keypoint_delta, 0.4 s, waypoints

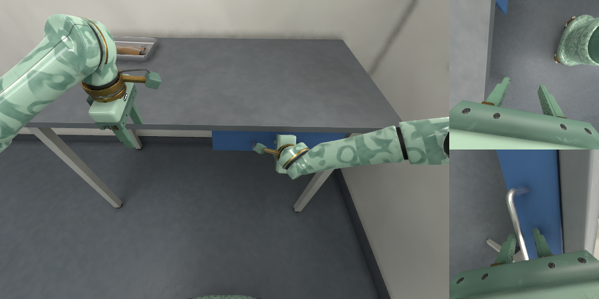R 182 553 432, 1 69 72, 2 -72 69, 36. L -217 356 333, 0 100 8, -1 8 -100, 60. Base. Head 0 52. Camera 1325, 0 79 61, 100 0 0

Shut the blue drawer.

R501492488500500500500500500 L500500500 E500500
